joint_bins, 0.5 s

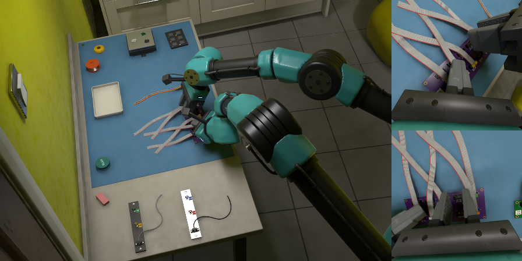R joints -14 74 42 -1 50 134, 871 -13 48, 24 38 -89, 84 -54 0, 22. L joints -16 61 82 51 -22 139, 796 19 34, 79 -14 -59, 4 -96 27, 0. Camera 83 719 1247, 45 -44 -78, -76 -64 -8

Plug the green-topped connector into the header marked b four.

133 157 66 137 157 118 59 128 132 126 123 127 133 1
